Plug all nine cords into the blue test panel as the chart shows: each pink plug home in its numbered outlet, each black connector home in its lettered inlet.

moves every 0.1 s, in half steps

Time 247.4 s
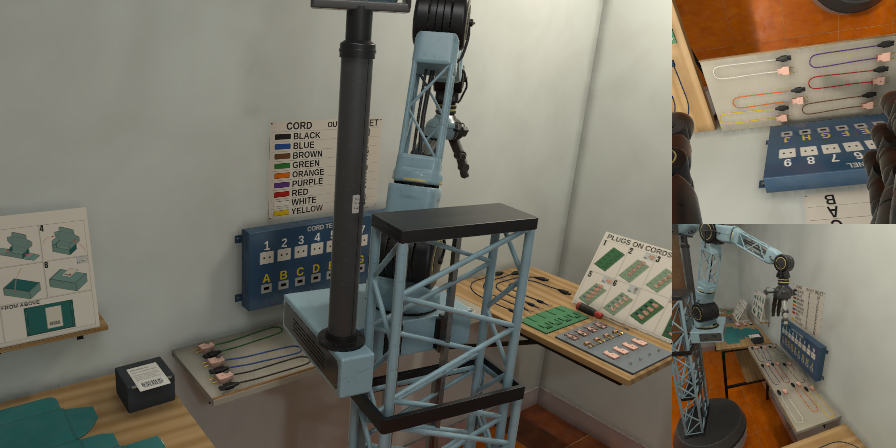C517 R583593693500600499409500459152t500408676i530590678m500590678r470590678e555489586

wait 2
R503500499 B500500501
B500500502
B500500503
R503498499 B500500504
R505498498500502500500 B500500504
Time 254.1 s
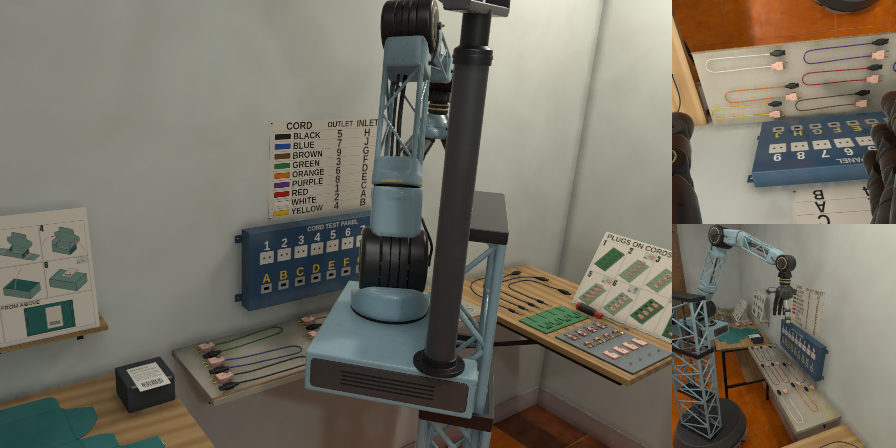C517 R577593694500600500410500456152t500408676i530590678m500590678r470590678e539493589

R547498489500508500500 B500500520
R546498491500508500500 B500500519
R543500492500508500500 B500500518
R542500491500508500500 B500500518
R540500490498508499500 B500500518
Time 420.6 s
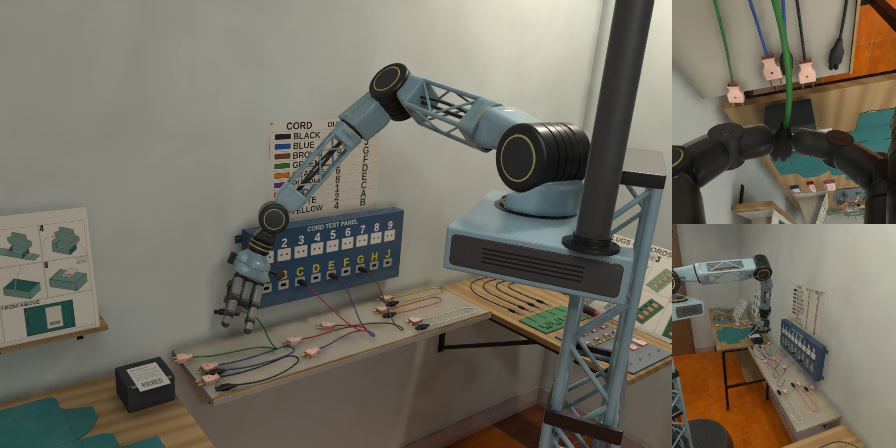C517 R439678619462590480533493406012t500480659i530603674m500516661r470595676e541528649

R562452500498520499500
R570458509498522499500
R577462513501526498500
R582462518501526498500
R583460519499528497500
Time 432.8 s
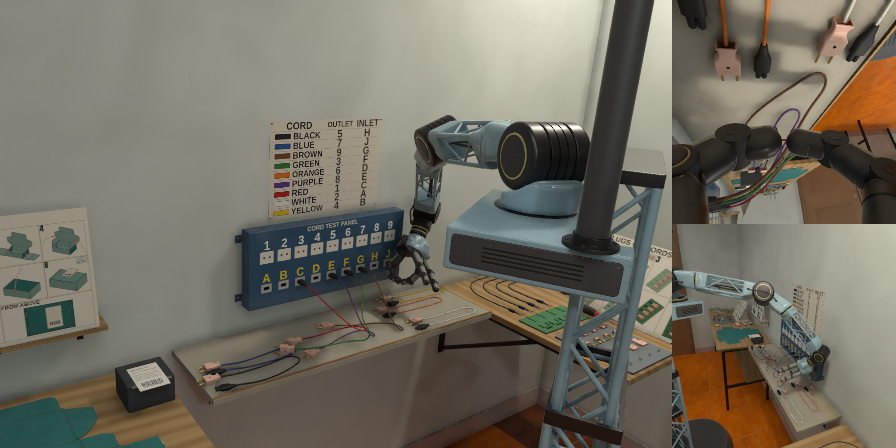C517 R564696717468579448569482430003t500486658i530624657m500512660r470625657e576567664

R498580504t500497500m500503500
R495562509t500493500m500506500
R492540510t500491500m500508500
R494518506
Rm500504500
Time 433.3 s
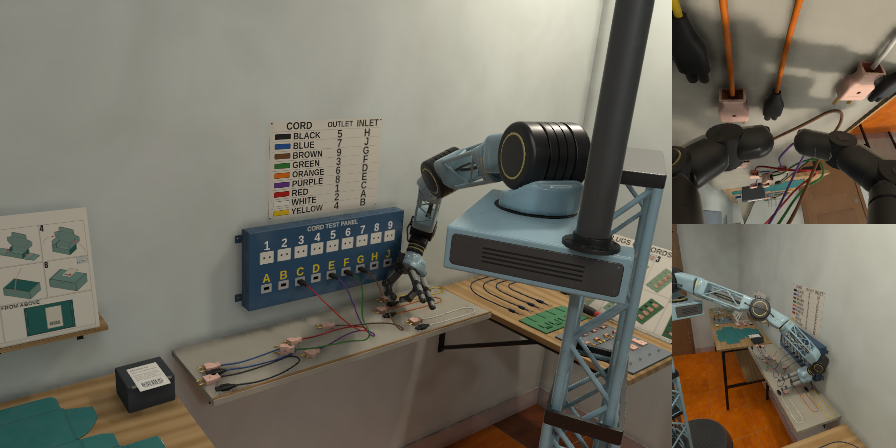C517 R563711718468580448569482429017t500479658i530624657m500519660r470625657e581585661

hold
hold
Re509494505
hold
Re519492506
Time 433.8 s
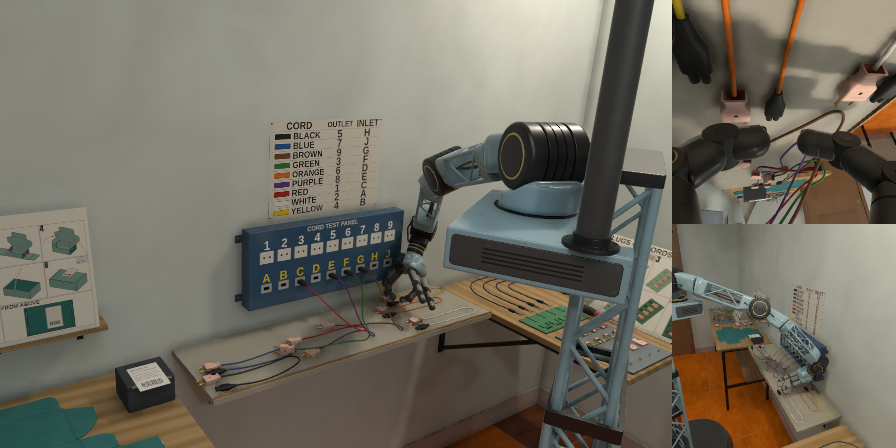C517 R563711718467580449568482429021t500477658i530624657m500521660r470625657e583584662

Re523492508
Re524492506
Re522496505
Re522496505
Re520496504
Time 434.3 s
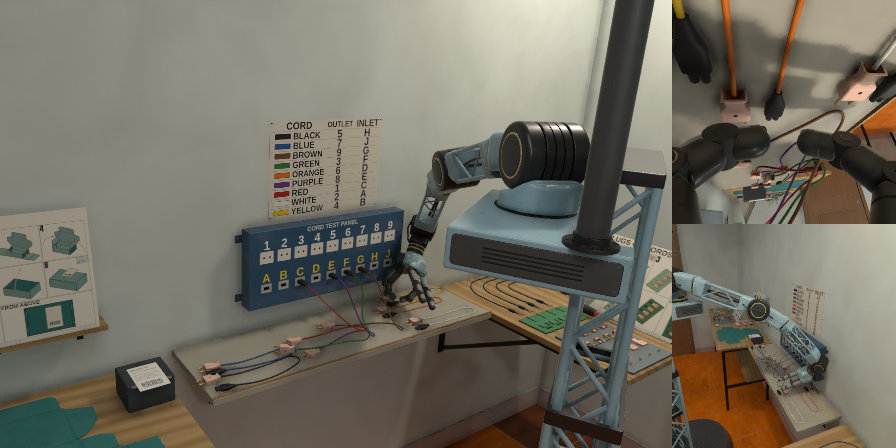C517 R562711718468580449568482429021t500477658i530624657m500521660r470625657e589582663

Re520498504
Re523498504
hold
R506508501e517514498
R510524503e515540490
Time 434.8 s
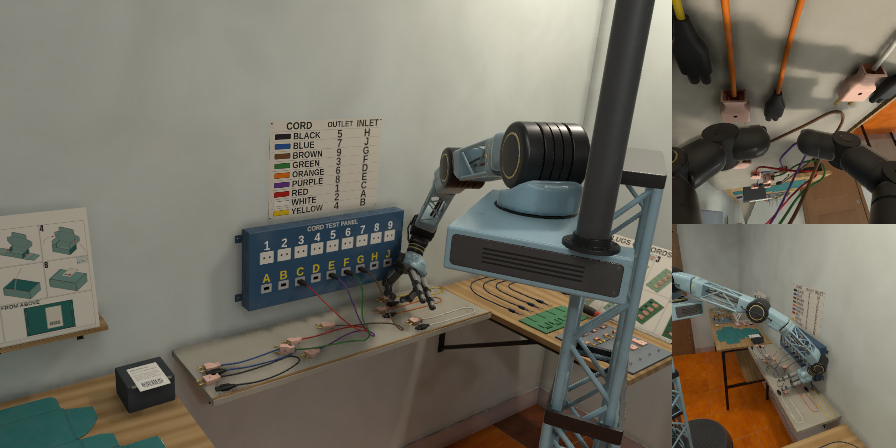C517 R563711718468580449568482429021t500477658i530624657m500521660r470625657e594583664

R514536503500502500500e510560482
R512538502e507568479
R506528501e510552482
R503514499e506524489
hold
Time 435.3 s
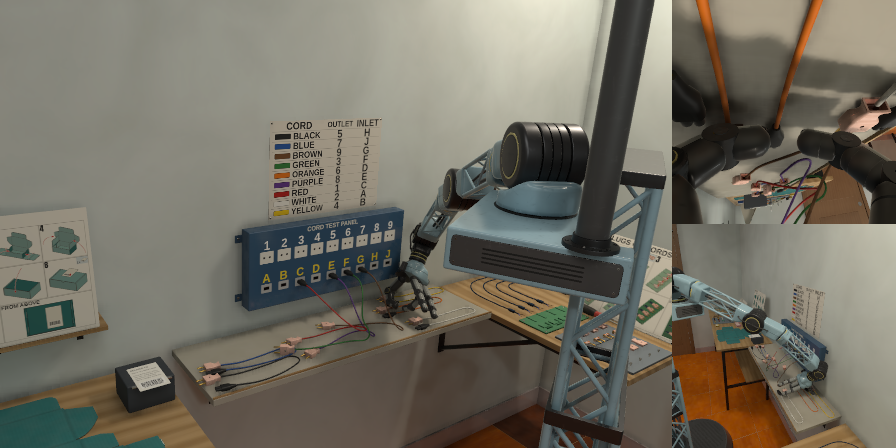C517 R565719719467580449568482428021t500477658i530624657m500521660r470625657e596597659

hold
hold
R500498500
Re500486509
Re500476516
Re501472519
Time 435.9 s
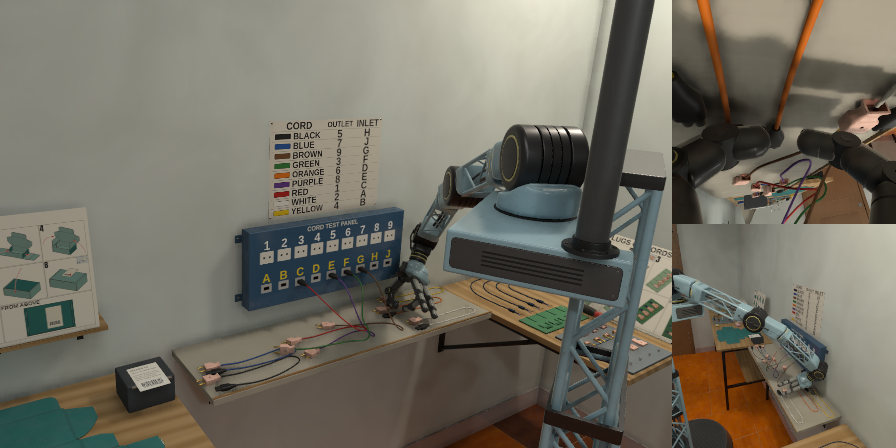C517 R565719719467580449568482428021t500477658i530624657m500521660r470625657e596594661

R500496500e502474517
Re501480514
Re500484512
R498500499e500490509
Re499494506
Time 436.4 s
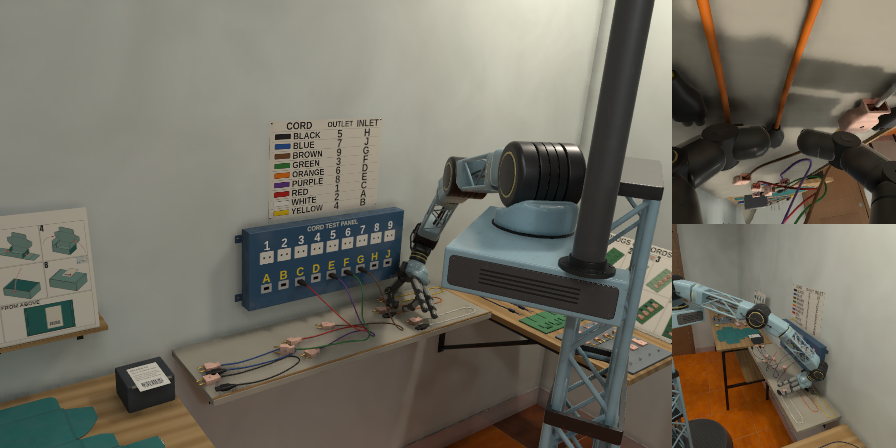C517 R565719719467580450567483428021t500477658i530624657m500521660r470625657e596589665

R501500498e500498504
Re501500503
hold
hold
hold
